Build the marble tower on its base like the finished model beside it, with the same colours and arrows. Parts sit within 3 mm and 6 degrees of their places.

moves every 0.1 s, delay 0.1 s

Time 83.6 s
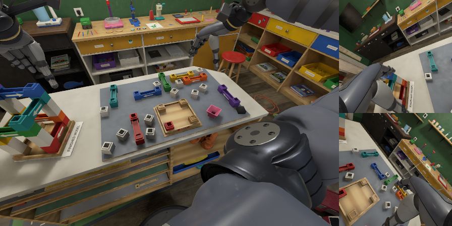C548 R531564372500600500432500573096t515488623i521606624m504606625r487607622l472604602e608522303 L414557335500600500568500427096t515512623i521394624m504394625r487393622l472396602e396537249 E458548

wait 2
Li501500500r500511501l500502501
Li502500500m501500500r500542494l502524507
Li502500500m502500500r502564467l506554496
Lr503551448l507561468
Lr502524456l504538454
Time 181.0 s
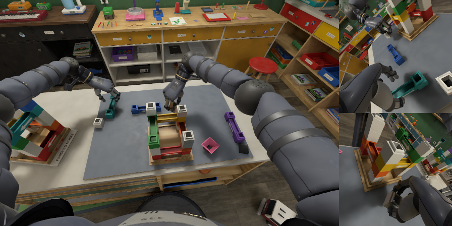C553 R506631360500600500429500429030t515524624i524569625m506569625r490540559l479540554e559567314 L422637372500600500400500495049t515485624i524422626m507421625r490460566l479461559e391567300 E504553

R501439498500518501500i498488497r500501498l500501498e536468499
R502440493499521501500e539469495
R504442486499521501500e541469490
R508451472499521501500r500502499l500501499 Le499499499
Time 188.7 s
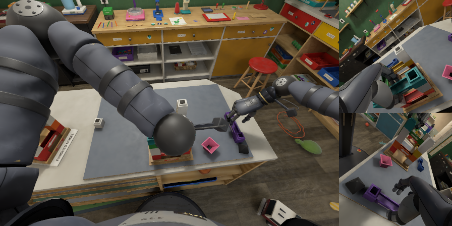C553 R579637340500600500401500489048t515515624i524578625m506578625r490540566l479539560e627563276 L502604305500600500518500402025t514476624i524437626m506436625r490457556l478458551e441531319 E504553

L500499499t500504500i500496500m500496500
L499496499t501510500i500486500m500488500r500502503l500501503
L499488500i500486500m500487500r500501503
L499479501t500505500r500502506l501502506
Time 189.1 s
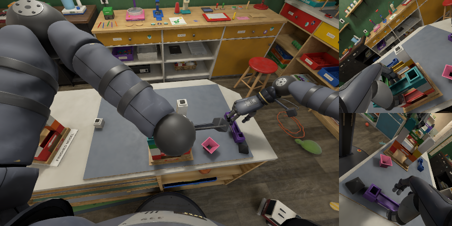C553 R579637340500600500401500489048t515515624i524578625m506578625r490540566l479539560e627563276 L501604305500600500518500402036t514481624i524431626m506430625r490458557l478459551e441531319 E504553

L495469505t500501500r500500504l501501503e484470489
L488464512r500500503l500500502e472461482
L475473525500501500500r500500502l500500502e452479483
L463488537499503500500r500500502e436502485
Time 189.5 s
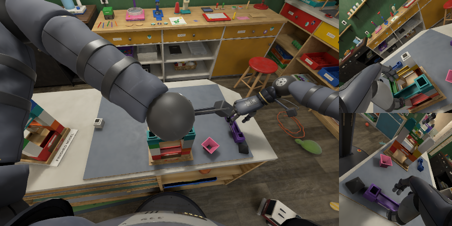C553 R579637340500600500401500489048t515515624i524578625m506578625r490540566l479539560e627563276 L499591308500600501518501402051t515486624i524420626m506420625r490459562l478460556e433519314 E504553

L457502543499503500500r500500502
L456511544500503500500r500500502l500500502e438527483
L456515541501503500500
L455517537501503500500r500501501l501500501
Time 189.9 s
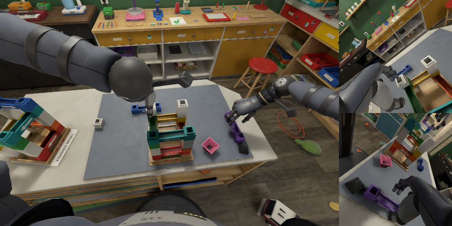C553 R579637340500600500401500489048t515515624i524578625m506578625r490540566l479539560e627563276 L481591325500600499514499401051t515486624i524420626m506420625r490459565l478461558e406525307 E504553

L453521531500504500500r500501501
L450526525500504500500
L448529518501503500500e461523463
L448531511501503500500e465520460
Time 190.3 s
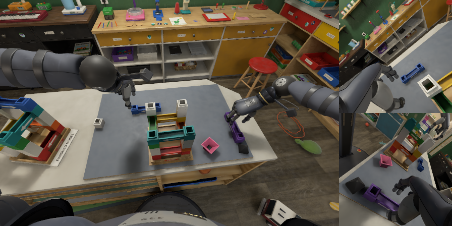C553 R579637340500600500401500489048t515515624i524578625m506578625r490540566l479539560e627563276 L460600340500600499508499400051t515486624i524420626m506420625r490460566l479461559e385538294 E504553

L449532505501503500500
R500500500 L449534501500503500500
L449535500500503500500
L450535500500503500500
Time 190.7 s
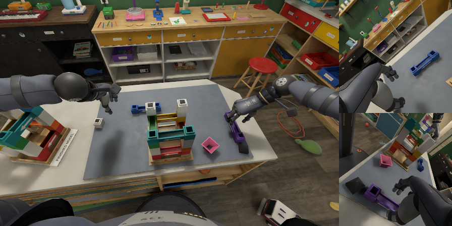C553 R579636340500600500401500489048t515515624i524578625m506578625r490540566l479539560e627563276 L437614343500600499503499400051t515486624i524420626m506420625r490460566l479461559e371547276 E504553

L455534500501503500500
L462533500
L473530500500501500500
L484526501
